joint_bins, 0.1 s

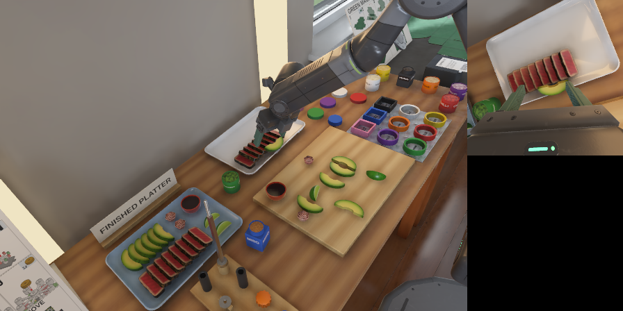R joints -10 51 78 -8 31 36, 702 27 66, 35 -2 -94, -33 -94 -11, 83. Torso joints 465. Base. Camera 245 641 693, 53 -52 -67, -77 -63 -12

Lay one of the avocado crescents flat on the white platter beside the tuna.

129 125 134 128 122 120 193 128 128 128 128
